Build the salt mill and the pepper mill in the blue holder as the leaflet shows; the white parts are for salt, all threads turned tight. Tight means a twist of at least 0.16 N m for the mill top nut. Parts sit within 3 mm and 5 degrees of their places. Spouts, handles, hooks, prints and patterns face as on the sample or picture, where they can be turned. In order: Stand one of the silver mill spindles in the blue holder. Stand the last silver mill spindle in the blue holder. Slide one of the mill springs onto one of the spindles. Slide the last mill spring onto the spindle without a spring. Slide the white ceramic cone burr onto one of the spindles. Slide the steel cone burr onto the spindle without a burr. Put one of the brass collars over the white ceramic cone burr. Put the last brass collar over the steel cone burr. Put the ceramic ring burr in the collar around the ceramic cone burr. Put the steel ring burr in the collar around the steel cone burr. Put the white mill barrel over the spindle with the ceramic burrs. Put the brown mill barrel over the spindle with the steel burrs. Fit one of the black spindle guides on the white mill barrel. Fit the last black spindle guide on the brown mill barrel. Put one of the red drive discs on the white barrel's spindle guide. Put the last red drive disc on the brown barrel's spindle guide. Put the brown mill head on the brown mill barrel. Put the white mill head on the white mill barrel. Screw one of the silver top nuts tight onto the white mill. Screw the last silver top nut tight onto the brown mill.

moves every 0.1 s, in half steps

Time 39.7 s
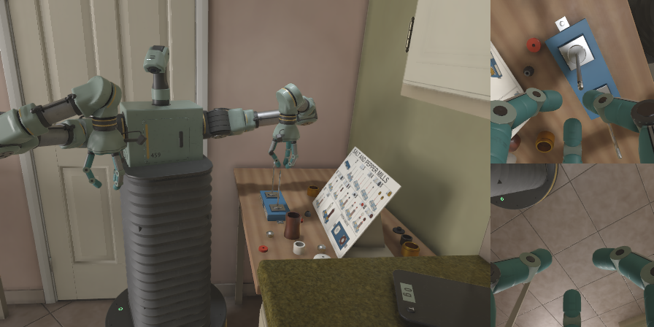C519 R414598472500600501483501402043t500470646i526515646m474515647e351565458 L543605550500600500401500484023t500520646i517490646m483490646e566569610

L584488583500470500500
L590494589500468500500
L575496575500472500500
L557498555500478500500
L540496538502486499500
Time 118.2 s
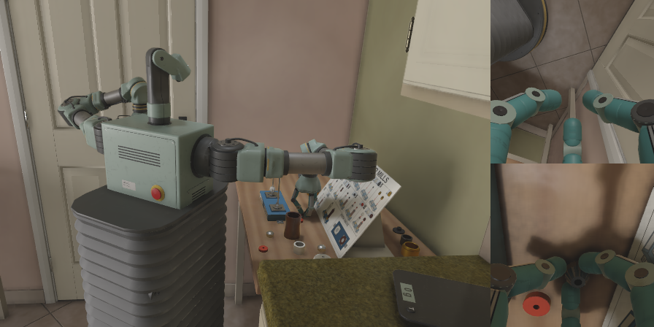C519 R565652548500600500594500467018t500485645i516506646m484508646e585581482 L400610595500600500410500545023t500520647i517490647m483490647e334575592

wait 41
R499496498
R499486498
R499470496
R494442485
R490416471
R477396453
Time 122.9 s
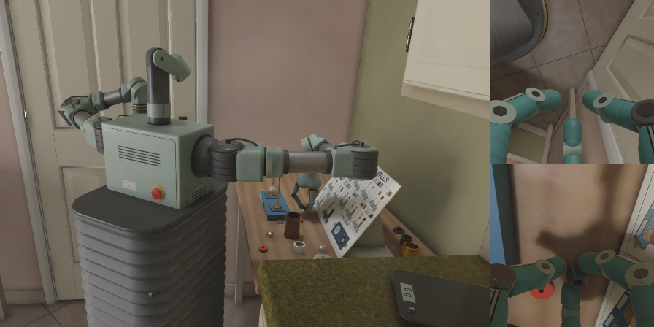C519 R565647547500600500594500467018t500485645i516506646m484508646e585578479 L400610595500600500410500545023t500520647i517490647m483490647e334575592

R467386440
R453380435
R443378442498500501500
R430380461
R422384485
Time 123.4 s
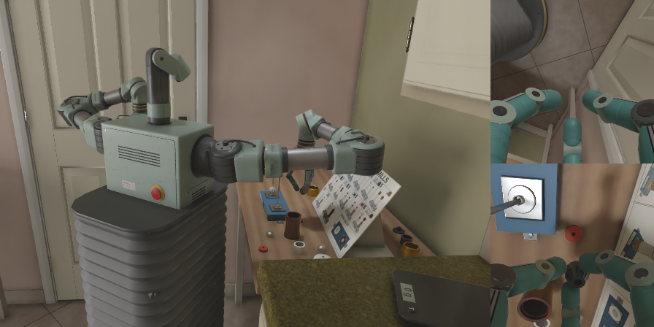C519 R556622536500600501594500466017t500485645i516506646m484508646e584570471 L400610595500600500410500545023t500520647i517490647m483490647e334575592

R415394517
R417410542
R430440553
R446468552
R468488534
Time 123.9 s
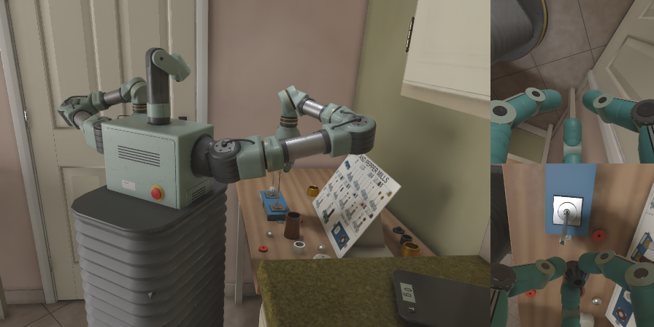C519 R541606543500600500594500467017t500485645i516506646m484508646e582560487 L400610595500600500410500545023t500520647i517490647m483490647e334575592

hold
R495496503
hold
hold
hold
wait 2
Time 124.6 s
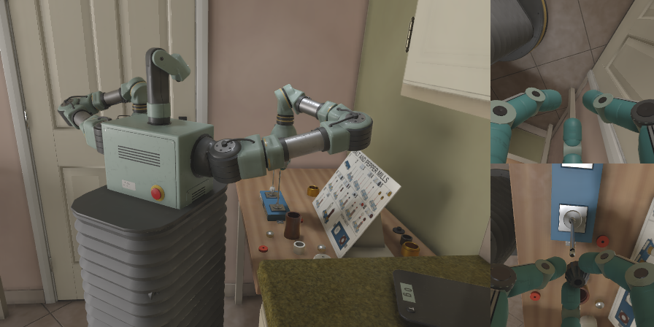C519 R539605545500600500594500466017t500485645i516506646m484508646e581559491 L400610595500600500410500545023t500520647i517490647m483490647e334575592

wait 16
R499498498
R497500502
R495502506
R493504507
R493504507
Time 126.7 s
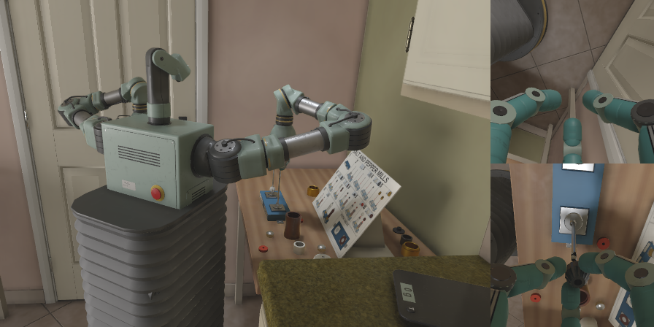C519 R538606546500600500594500467017t500485645i516506646m484508646e581559492 L400610595500600500410500545023t500520647i517490647m483490647e334575592

R493504507
R495506506
R495508503
R498508501
R499508498
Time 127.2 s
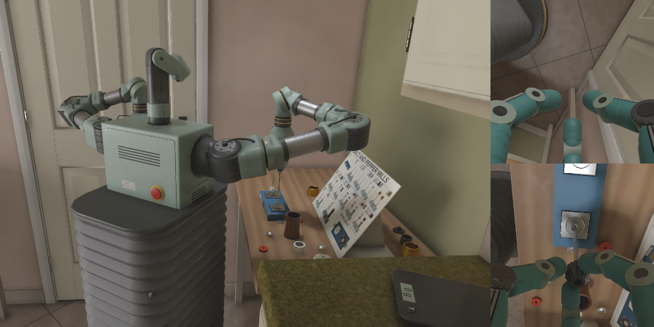C519 R537608547500600500594500466017t500485645i516506646m484508646e581560494 L400610595500600500410500545023t500520647i517490647m483490647e334575592

R499506498
R499506498
R499506498
R501506497
R499506496
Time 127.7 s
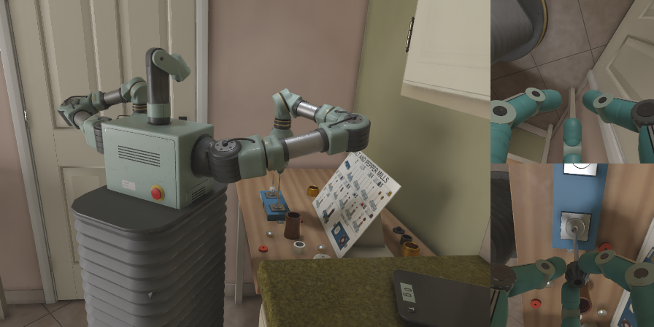C519 R537609547500600500594500467017t500485645i516506646m484508646e581561494 L400610595500600500410500545023t500520647i517490647m483490647e334575592

hold
hold
R499498498
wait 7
R499516498502500499500
R499536498501500497500
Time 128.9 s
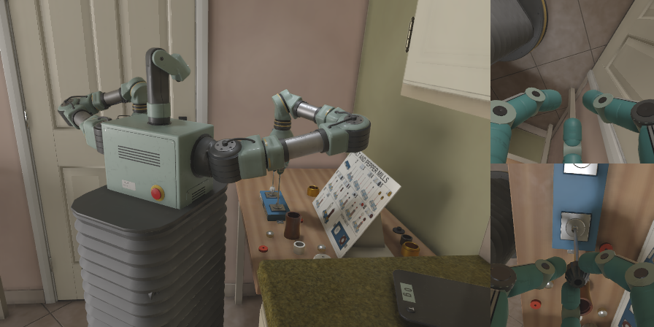C519 R537610547500600500594500466017t500485645i516506646m484508646e581562494 L400610595500600500410500545023t500520647i517490647m483490647e334575592

R499552498498500489500
R499556498495500482500
R496556501491500472500
R494554499488500465500
R493552500486500459500
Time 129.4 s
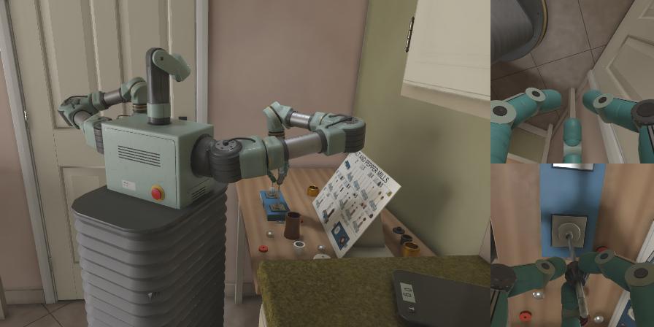C519 R537622548513599496593486467017t500485645i516506646m484508646e580564502 L400610595500600500410500545023t500520647i517490647m483490647e334575592

R493552500486500459500
R493552500486500459500
R494554499487500463500
R496556498492500474500
R499554498495500486500
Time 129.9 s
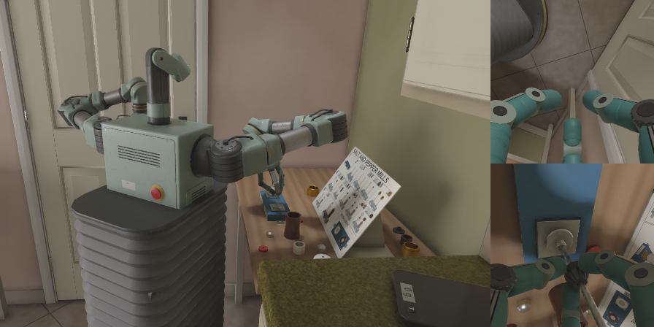C519 R537633548539591486586459469017t500485645i516506646m483508646e572564520 L400610595500600500410500545023t500520647i517490647m483490647e334575592

R501548497
R501538497
hold
R501510497
hold
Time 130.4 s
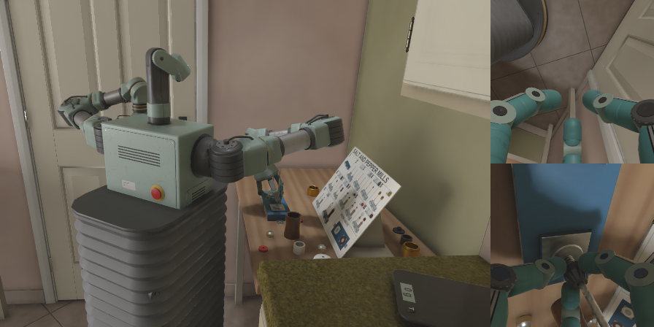C519 R537640548541590486585457470017t500485645i516506646m484508646e571568523 L400610595500600500410500545023t500520647i517490647m483490647e334575592

hold
hold
hold
hold
hold
R501498497
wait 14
Ri494500498m506498498
R501496497t500493501i501504499m500502499
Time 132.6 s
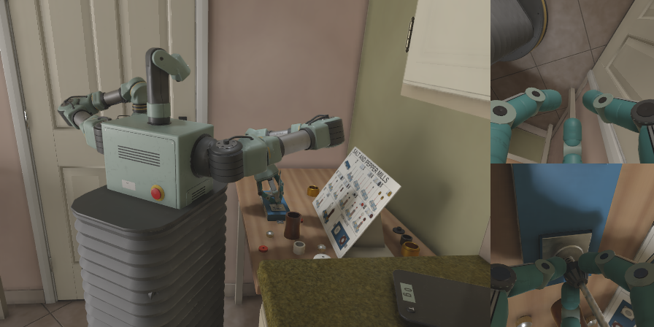C519 R537640548541590486585457470018t500485645i516506646m483507646e572568523 L400610595500600500410500545023t500520647i517490647m483490647e334575592

Rt500481502i512510501m488509501
R501494497t500475502i519514501m482513501
R501494497i518512501m482511501
R501490497i511507500m489506500
R501470497
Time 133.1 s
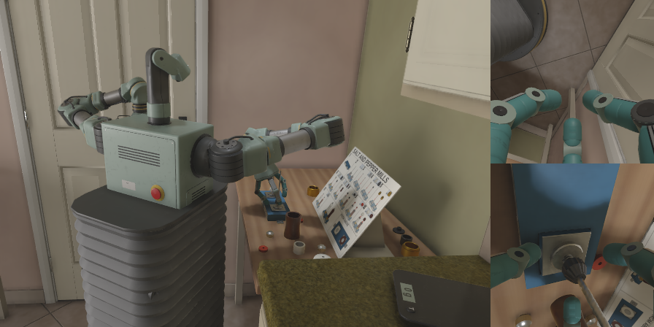C519 R537639547541590486585457470065t500459647i535520647m465520647e572568523 L400610595500600500410500545023t500520647i517490647m483490647e334575592

R501444497
R499410498
R499384498
R499368498
R501362497
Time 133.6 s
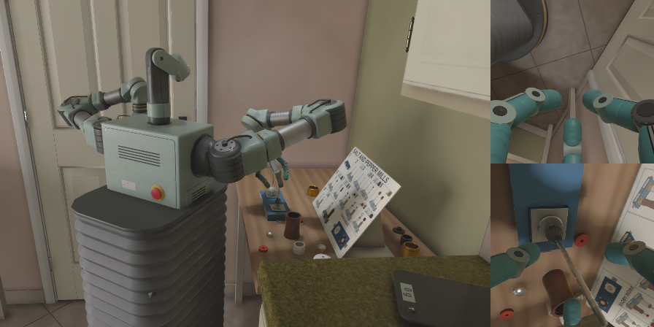C519 R537620548541590486585457470067t500459647i536521646m464520647e571555519 L400610595500600500410500545023t500520647i517490647m483490647e334575592

R502372499
R508386504
R519414521499500503500
R537440543501500504500
R556474568503500508500
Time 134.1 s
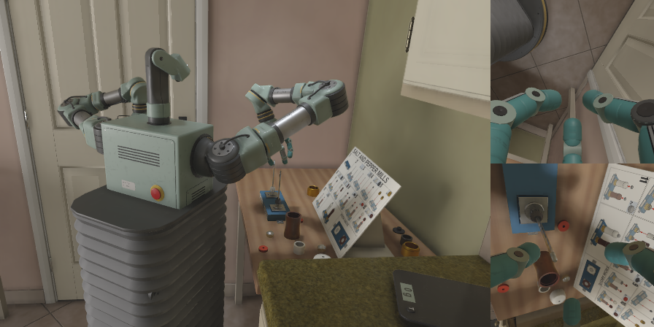C519 R540601552539591486586458470067t500459647i536521646m464520647e568540512 L400610595500600500410500545023t500520647i517490647m483490647e334575592

R571498587504500509500
R581522597505500511500
R583536601505500511500
R582546599505500511500
R581556597505500511500
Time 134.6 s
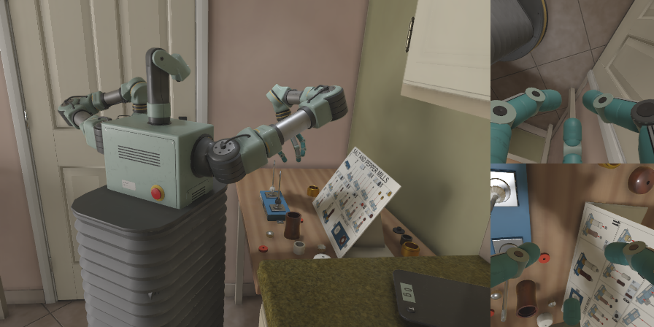C519 R556606572531594488589466468067t500459647i536521646m464520647e568544515 L400610595500600500410500545023t500520647i517490647m483490647e334575592

R577564595505500511500e501566550
R575572592507500510500
R571580587507498510500
R568588582507498510500
R560596573507498510500
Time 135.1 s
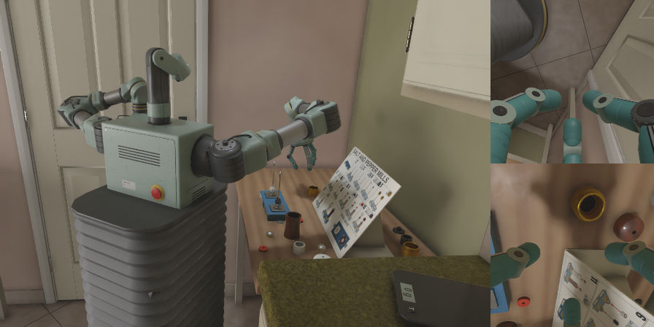C519 R571622591524597491591474468067t500459647i536521646m464520647e568557525 L400610595500600500410500545023t500520647i517490647m483490647e334575592

R550600563506500508500
R535596544
R521582527
R511554512
R502528503
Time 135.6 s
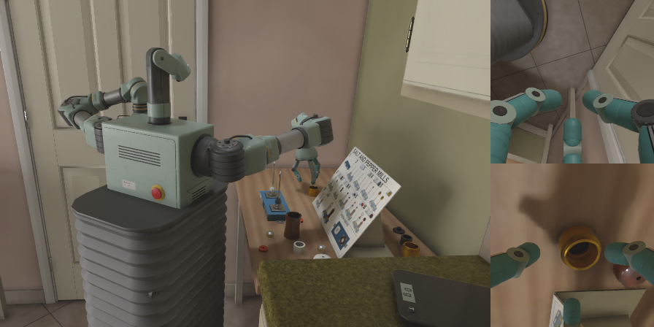C519 R577639599521597492592478467067t500459647i536521646m464520647e565570533 L400610595500600500410500545023t500520647i517490647m483490647e334575592

R500508500
hold
hold
hold
R502512499
R506524501
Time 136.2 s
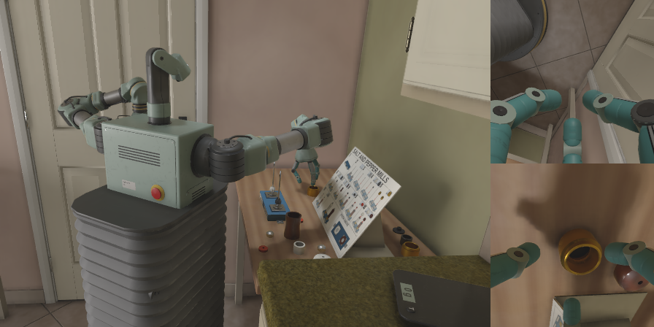C519 R577640599521597493592478467067t500459647i536521646m464520647e565571533 L400610595500600500410500545023t500520647i517490647m483490647e334575592

R506538498
R504544499
R503544498500500500500
R501538497
R499526496
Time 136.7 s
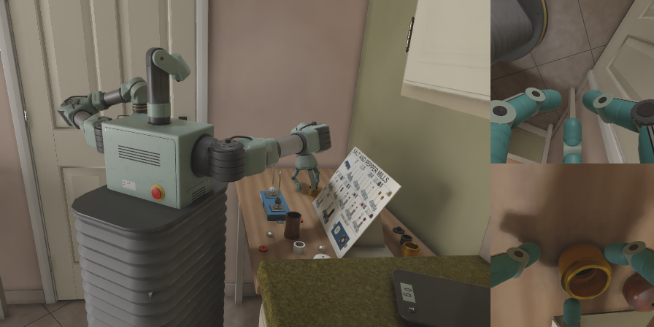C519 R578649600521597492592478467067t500459647i536521646m464520647e565577534 L400610595500600500410500545023t500520647i517490647m483490647e334575592

hold
hold
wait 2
Rt500509500i493496500m508496500
Rt500512500i490494500m511494500
Rt500511500i490494500
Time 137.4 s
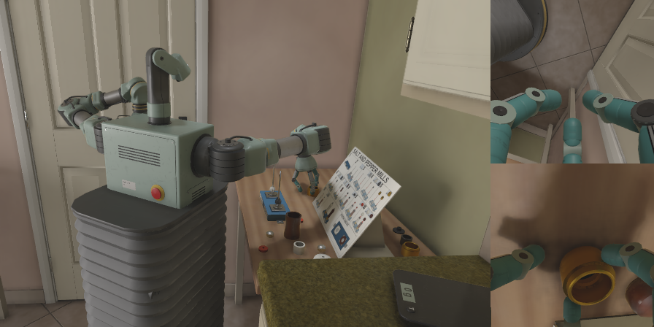C519 R577650599521597492592478467055t500466647i532518647m469518647e565578534 L400610595500600500410500545023t500520647i517490647m483490647e334575592

Rt500501499i497499499m503499499
Rt500500498i493498497m507498497
Rt500500498i492497497m508497497
Rt500502499
hold
hold
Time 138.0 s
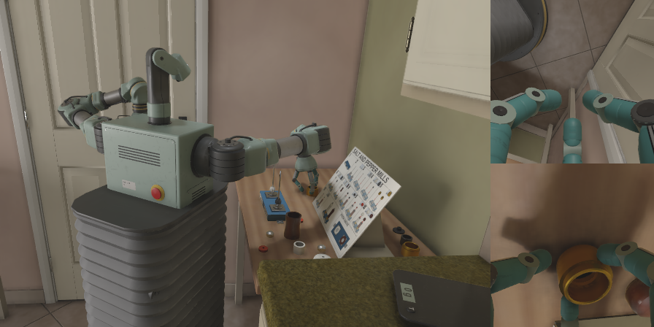C519 R577650599521597492592478467050t500471645i532515646m469514646e565578534 L400610595500600500410500545023t500520647i517490647m483490647e334575592

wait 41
R499490498
R499478498
R496460498500504500500
R491440494499512498500
R483426490498524497500
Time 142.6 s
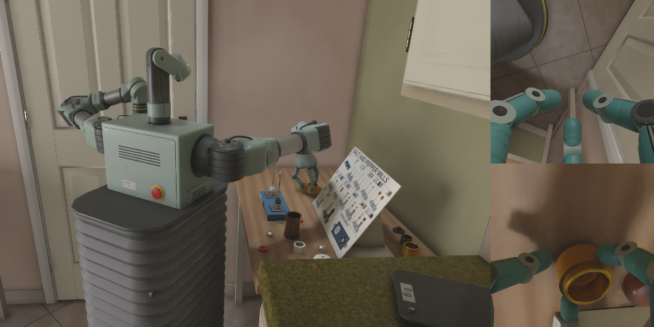C519 R577645599521597492591478465050t500471645i532515646m469514646e565575534 L400610595500600500410500545023t500520647i517490647m483490647e334575592

R474418486498534497500
R464418483498542497500
R457420479497544495500
R453424477497546495500
R450426476497546495500
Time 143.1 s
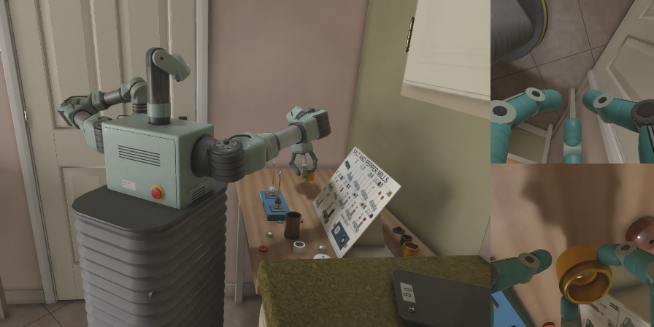C519 R570630596521597485578474443050t500471645i532515646m469514646e562564535 L400610595500600500410500545023t500520647i517490647m483490647e334575592

R449428474498546497500
R446430474496546498500
R442432472495546496500e481468508
R441434470495546496500
R439436471495546496500
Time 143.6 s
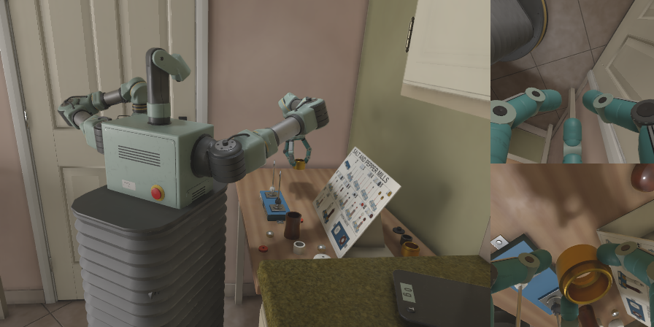C519 R559616591517596476554471421050t500471645i532515646m469514646e560556535 L400610595500600500410500545023t500520647i517490647m483490647e334575592

R439438471494546499500
R438440470494546499500
R436444466494546499500
R430448465494540499500
R424454463496534501500
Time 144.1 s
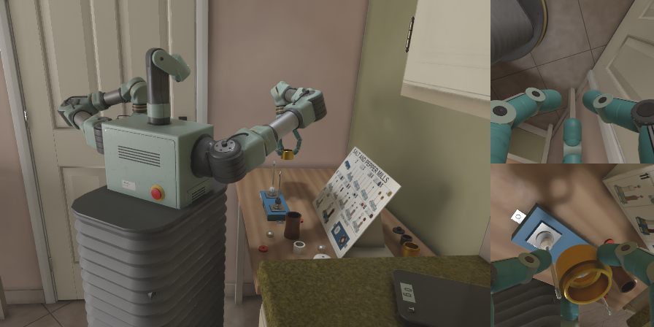C519 R545604585509595469527467409050t500471645i532515646m469514646e557550535 L400610595500600500410500545023t500520647i517490647m483490647e334575592

R429470464497522499500
R444494471
R465510480
hold
hold
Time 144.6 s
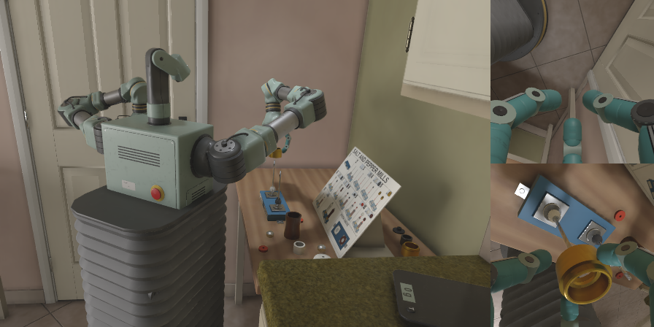C519 R535602580507594467517466408050t500471645i532515646m469514646e558550534 L400610595500600500410500545023t500520647i517490647m483490647e334575592

hold
hold
hold
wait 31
R498518494
R498540494501502502500
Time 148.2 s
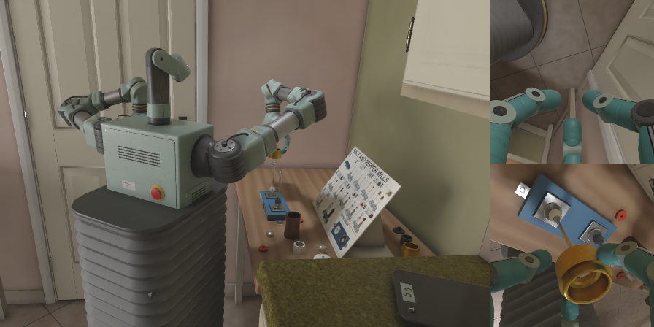C519 R534604580506594467518466408050t500471645i532515646m469514646e558550534 L400610595500600500410500545023t500520647i517490647m483490647e334575592

R498566494
R501582494
R501590494
R499592496e514576510
R501592497
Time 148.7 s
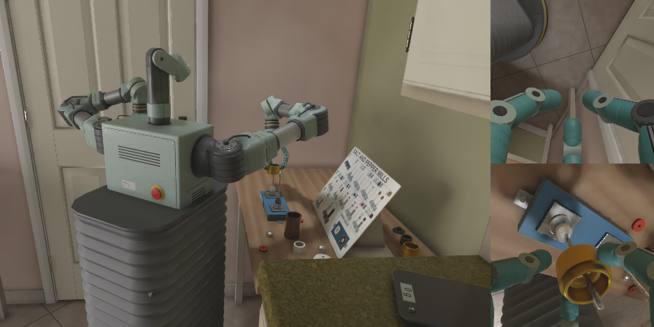C519 R534619580506594467517467407050t500471645i532515646m469514646e561562535 L400610595500600500410500545023t500520647i517490647m483490647e334575592

R501590497
R501578497
R499560496
R501536497
hold
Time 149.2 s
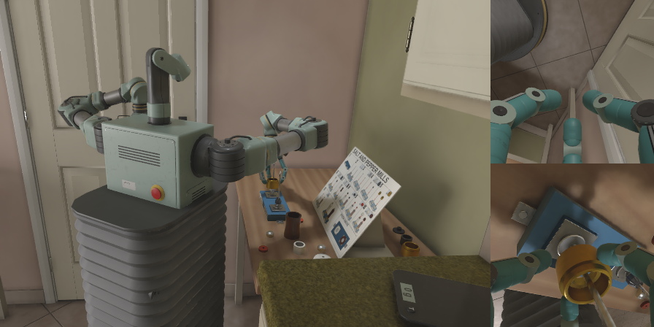C519 R534635580506594467517467407050t500471645i532515646m469514646e563574536 L400610595500600500410500545023t500520647i517490647m483490647e334575592

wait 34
R501498497
R503502498
R503506498501500497500
R503510498
R502512499
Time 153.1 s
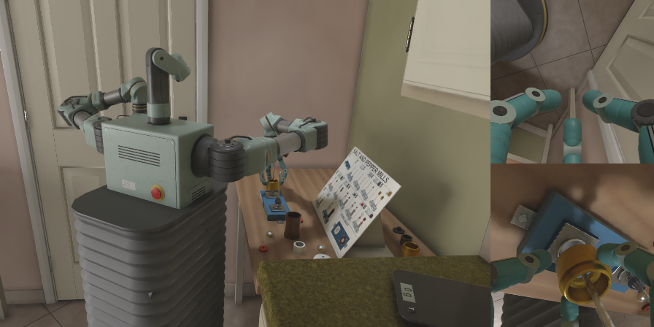C519 R535636580506594467517467407050t500471645i532515646m469514646e563575536 L400610595500600500410500545023t500520647i517490647m483490647e334575592

R501512497
R501512497
R501510497
R501510497
R501510497
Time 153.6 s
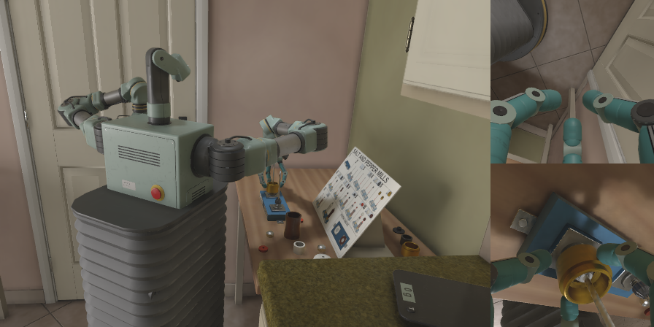C519 R535639580507594467517467407050t500471645i532515646m469514646e563576537 L400610595500600500410500545023t500520647i517490647m483490647e334575592

R501512497
R501512497
R501512497
R501510497
R501510497
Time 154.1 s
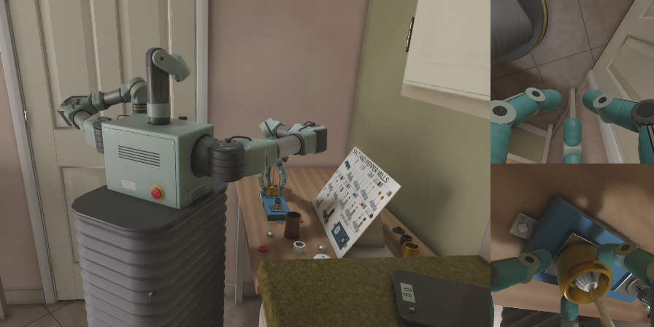C519 R535642580507594467517467407050t500471645i532515646m469514646e563578537 L400610595500600500410500545023t500520647i517490647m483490647e334575592

R501510497
R501510497
hold
Rm507499498
hold
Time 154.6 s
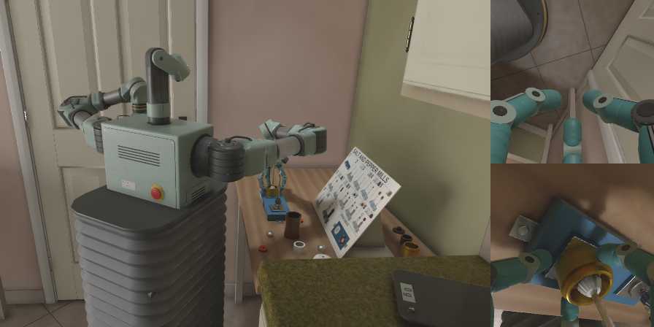C519 R535643580507594467517466407050t500471645i532515646m470515646e563579537 L400610595500600500410500545023t500520647i517490647m483490647e334575592

R501498497
hold
hold
R501498497
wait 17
Rt500499500i493499499
Rt500496501i496501500m503501500
Rt500491501i501504500m498504500
Rt500489501i504505500m495506501
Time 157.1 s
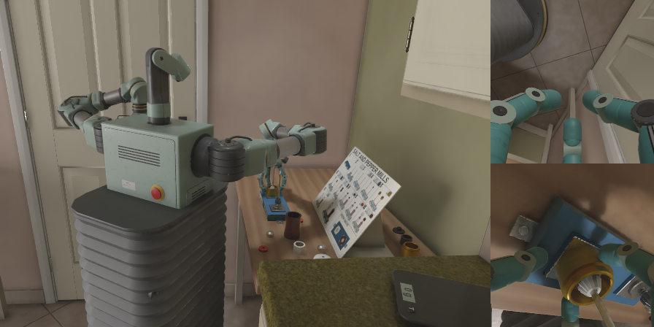C519 R535643580507594467517466407056t500465646i533518646m468517646e563579537 L400610595500600500410500545023t500520647i517490647m483490647e334575592

Rt500492501m495506501
Rt500493501i503503500
Rt500494501m498501500
Rt500493501i501500500
R501492497t500496501
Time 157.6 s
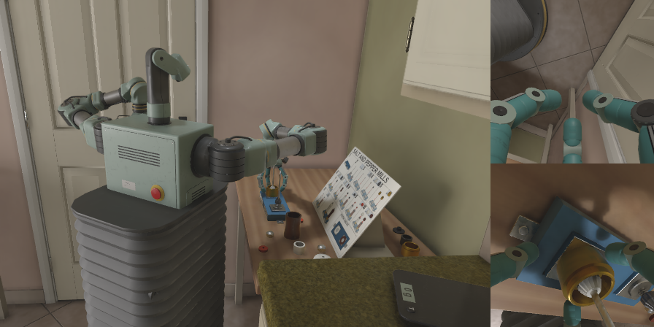C519 R535643580507594467517467407068t500457647i536521646m464521647e563579537 L400610595500600500410500545023t500520647i517490647m483490647e334575592

R501466497499500503500t500501500
R501434497
R501398497
R501372497
R501358497
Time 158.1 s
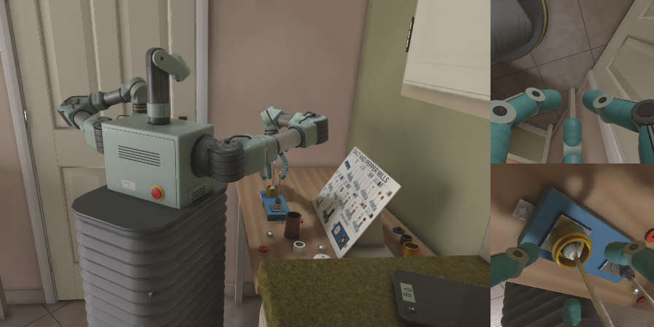C519 R535627580506594467517467407067t500458647i536520646m464521646e562570536 L400610595500600500410500545023t500520647i517490647m483490647e334575592

R501358497
R501372497
R501394494500502500500
R506426491500512500500
R513452487500524500500
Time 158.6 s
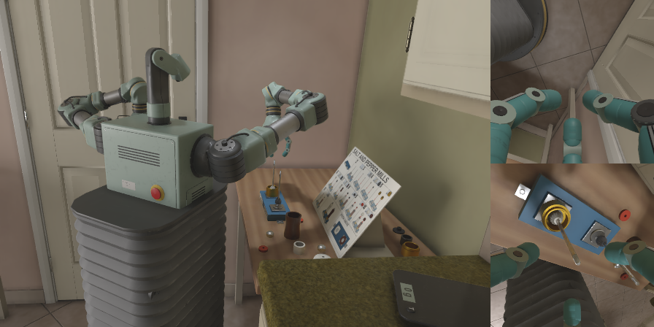C519 R535605580505594467514467407067t500458647i536520646m464521646e559552534 L400610595500600500410500545023t500520647i517490647m483490647e334575592

R521474481500534500500
R524482479503542501500e525512476
R527488476503546501500e530520473
R529490475503548501500e531522471
R529490475502548499500e529520471
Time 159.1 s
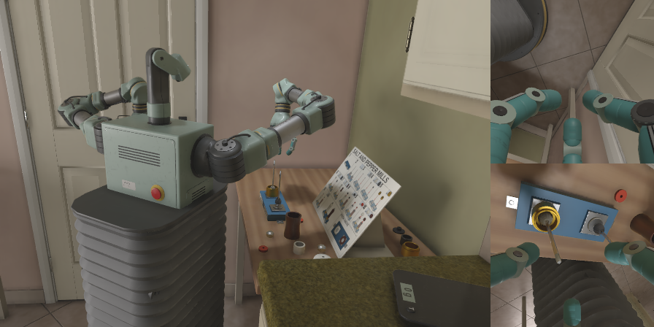C519 R540602576495595469486468406067t500458647i536520646m464521646e564553528 L400610595500600500410500545023t500520647i517490647m483490647e334575592

R529490475502548499500
R531490474502548499500
R531488474502550499500
R532488473502548499500
R532488473502548499500
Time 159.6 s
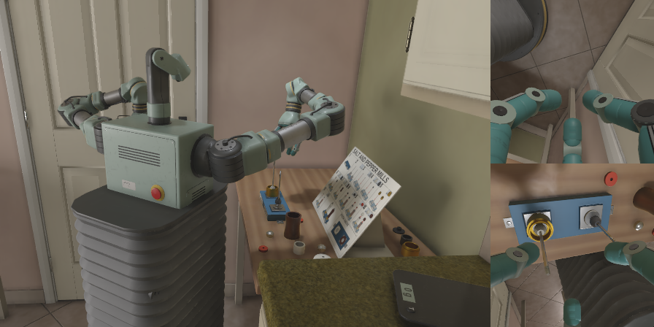C519 R546600571485595473455469416067t500458647i536520646m464521646e570557521 L400610595500600500410500545023t500520647i517490647m483490647e334575592

R532488473502548499500
R532486473502548499500
R532486473502548499500
R534486472502548499500
R534486472502548499500
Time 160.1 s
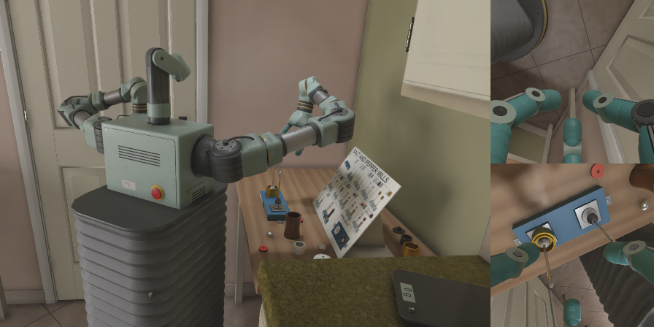C519 R552597567478596481429471436067t500458647i536520646m464521646e575560512 L400610595500600500410500545023t500520647i517490647m483490647e334575592

R534484472502548499500
R534484472502548499500
R536484471501548497500
R536484471499548498500
R537484470499548498500
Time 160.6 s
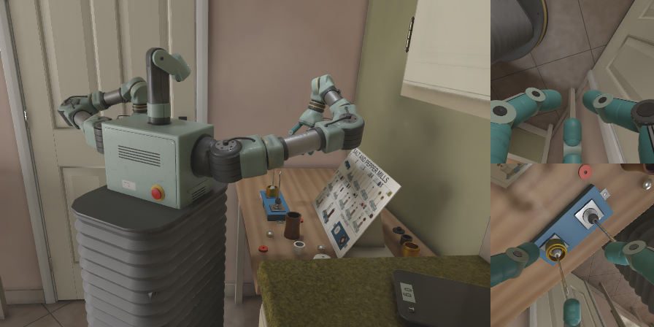C519 R559595561474596490411472463067t500458647i536520646m464521646e579562502 L400610595500600500410500545023t500520647i517490647m483490647e334575592

R539482471501548497500
R539482471501548497500
R537482470501548497500
R539482469501548497500
R541482467501548497500
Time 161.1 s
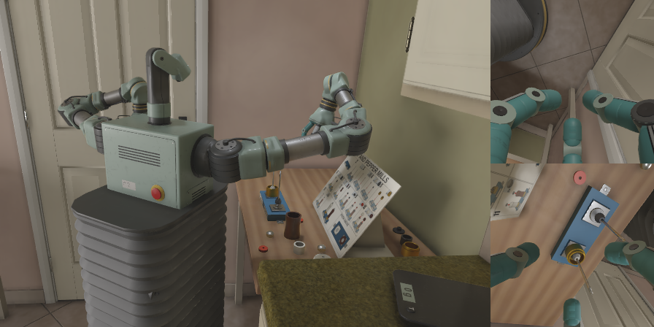C519 R568592556474597499404474495067t500458647i536520646m464521646e582563493 L400610595500600500410500545023t500520647i517490647m483490647e334575592

R541480467502548499500
R541480467499548498500
R542480466499550498500
R544480465499548498500
R546480464501548497500
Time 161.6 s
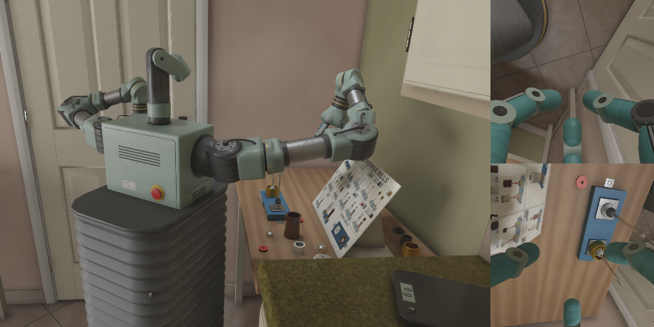C519 R577588550476597508408475528067t500458647i536520646m464521646e583564485 L400610595500600500410500545023t500520647i517490647m483490647e334575592

R547480463501548497500
R549480462499548498500e499490460
R551480461499548498500e498486462
R554478458499548498500e498486465
R557478456499548498500e497486463
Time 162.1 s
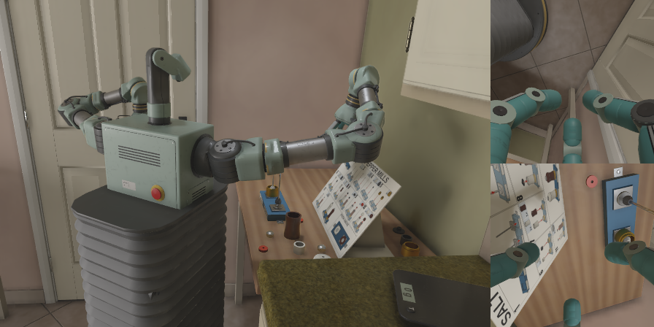C519 R587584542481597515422476558067t500458647i536520646m464521646e583563476 L400610595500600500410500545023t500520647i517490647m483490647e334575592

R563478450499548498500e496484462
R569478445499548498500e494480463
R578478437499548498500e492478460
R590480426499542498500e490476461
R601484417499536498500e488472465
